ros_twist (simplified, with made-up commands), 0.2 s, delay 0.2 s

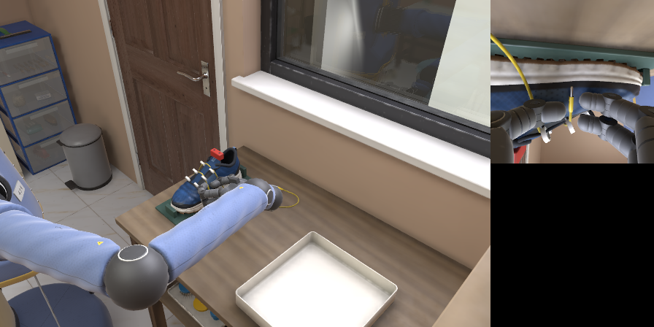R 707 -217 77, -42 85 -32, -90 -43 3, 15, tips 0 -19 159, 15 18 160, -15 18 160. Base. Camera 374 -1256 961, 33 74 -59, 91 -42 -2

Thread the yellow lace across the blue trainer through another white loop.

twist: {linear: {x: 0.003, y: -0.006, z: 0.001}, angular: {x: 0.00, y: 0.00, z: 0.00}}
gripper: {position: 0.015}
thumb: {thumb_x: 0.000, thumb_y: 0.000, thumb_z: 0.000}
index: {index_x: 0.000, index_y: 0.000, index_z: 0.000}
middle: {middle_x: 0.000, middle_y: 0.000, middle_z: 0.000}
cmd_vel: {linear: {x: 0.000, y: 0.000}, angular: {z: 0.00}}
